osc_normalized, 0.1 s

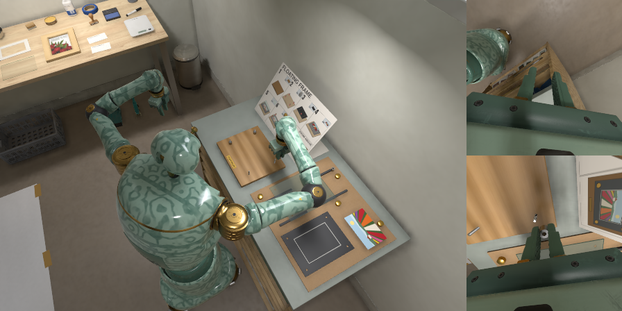R 530 -226 86, -1 0 -100, 85 -53 -1, 14. L 452 389 125, 1 0 -100, 98 18 1, 28. Base. Camera -185 -437 1201, 46 30 -84, 52 -85 -2

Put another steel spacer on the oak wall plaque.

[-0.006, 0.047, 0.000, 0.000, 0.000, 0.000, 1.00, 0.000, 0.000, 0.000, 0.000, 0.000, 0.000, 0.50, 0.000, 0.000, 0.000]
